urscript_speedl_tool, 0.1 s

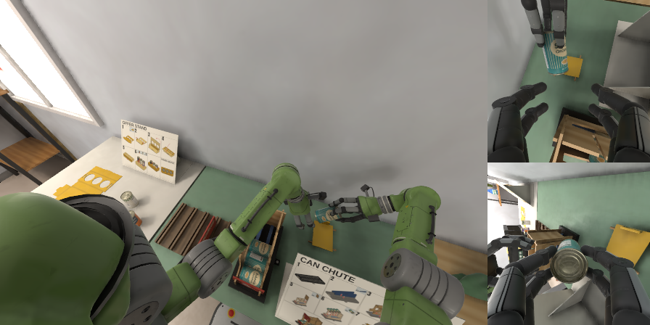R 366 650 340, -75 64 16, 64 77 -2, 34, tips 19 -24 146, 18 26 146, -18 27 146, -18 -26 146. L 237 625 318, 47 88 1, -13 8 -99, 67, tips 19 42 146, 18 -42 146, -18 -42 146, -18 41 146. Base. Camera 863, 0 73 69, 100 0 0

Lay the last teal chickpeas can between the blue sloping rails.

speedl(in_tool([0.000, 0.000, 0.000, 0.00, 0.00, 0.00]), a=5) # right
rq_move(215) # right
set_thumb([0.000, 0.000, 0.000]) # right
set_index([0.000, 0.000, 0.000]) # right
set_middle([0.000, 0.000, 0.000]) # right
set_ring([0.000, 0.000, 0.000]) # right
speedl(in_tool([0.130, -0.060, 0.093, -0.04, 0.51, -0.27]), a=5) # left
rq_move(118) # left
set_thumb([0.000, 0.000, 0.000]) # left
set_index([0.000, 0.000, 0.000]) # left
set_middle([0.000, 0.000, 0.000]) # left
set_ring([0.000, 0.000, 0.000]) # left
set_base([0.000, 0.000, 0.00])
